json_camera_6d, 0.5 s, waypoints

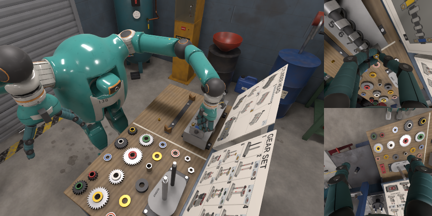R -295 83 519, 0 72 70, 70 -50 52, 126, tips 0 -75 146, 12 74 147, -12 74 147. L 194 92 846, -2 72 69, 36 65 -67, 1, tips 0 10 145, 12 -10 147, -12 -8 146. Base. Camera 1629, 1 -72 -70
{"right": {"position": [-0.295, 0.083, 0.519], "rotation": [-0.719, -0.488, 0.495, 0.695, -0.500, 0.517], "gripper": 0.126, "thumb": [0.000, -0.075, 0.146], "index": [0.012, 0.074, 0.147], "middle": [-0.012, 0.074, 0.147]}, "left": {"position": [0.194, 0.092, 0.846], "rotation": [0.934, -0.236, 0.267, 0.356, 0.654, -0.668], "gripper": 0.001, "thumb": [0.000, 0.010, 0.145], "index": [0.012, -0.010, 0.147], "middle": [-0.012, -0.008, 0.146]}, "base": [0.000, 0.000, 0.000]}

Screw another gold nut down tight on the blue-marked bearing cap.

{"right": {"position": [-0.294, 0.083, 0.519], "rotation": [-0.719, -0.488, 0.495, 0.695, -0.500, 0.517], "gripper": 0.126, "thumb": [0.000, -0.075, 0.146], "index": [0.012, 0.074, 0.147], "middle": [-0.012, 0.074, 0.147]}, "left": {"position": [0.192, 0.091, 0.847], "rotation": [0.678, 0.520, -0.520, -0.735, 0.463, -0.495], "gripper": 0.000, "thumb": [0.000, 0.001, 0.142], "index": [0.012, -0.002, 0.144], "middle": [-0.012, -0.003, 0.145]}, "base": [0.000, 0.000, 0.000]}
